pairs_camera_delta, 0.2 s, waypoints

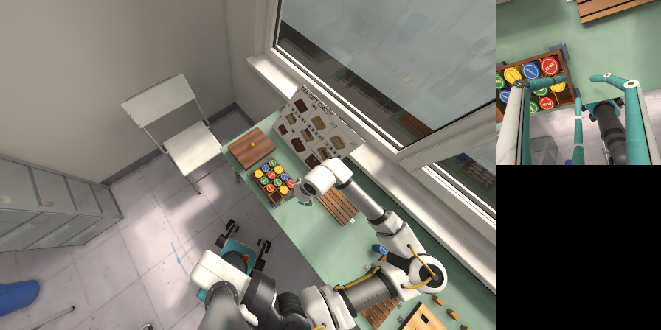R 222 157 799, 0 35 94, -13 93 -35, 55, tips 0 -34 199, 29 17 199, -29 17 199. Base. Camera 906, -1 -36 -93

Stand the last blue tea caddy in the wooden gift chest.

position x=+62 y=+34 z=-13 rotation rx=-0.3 ry=+0.3 rz=-0.1 grip=-1 thumb thumb_x=+0 thumb_y=+0 thumb_z=+0 index index_x=-1 index_y=+0 index_z=+0 middle middle_x=+0 middle_y=+0 middle_z=+0 | base forward=+0 left=+0 turn_left=+0.0
